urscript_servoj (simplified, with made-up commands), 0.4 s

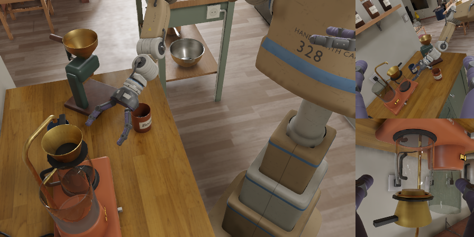R joints 40 78 -86 101 20 -19 -9, 484 -477 142, 89 4 -46, -4 100 1, 113, tips 0 -65 146, 0 64 147. L joints 156 34 -146 135 34 4 -172, 278 -13 562, 8 -99 -14, -93 -2 -37, 126, tips 0 75 146, 0 -74 147. Torso joints 680. Camera 845 75 897, -53 -40 -75, -61 79 0
right: servoj([0.6901, 1.3611, -1.4937, 1.7561, 0.3543, -0.3299, -0.1573])
right: rq_move(27)
right: set_thumb([0.000, -0.065, 0.146])
right: set_index([0.000, 0.064, 0.147])
left: servoj([2.7264, 0.5932, -2.5562, 2.3503, 0.6007, 0.0777, -3.0085])
left: rq_move(0)
left: set_thumb([0.000, 0.075, 0.146])
left: set_index([0.000, -0.074, 0.147])
set_torso([0.680])

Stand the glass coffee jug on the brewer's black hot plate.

right: servoj([0.6620, 1.4049, -1.5029, 1.8094, 0.3964, -0.3303, -0.1718])
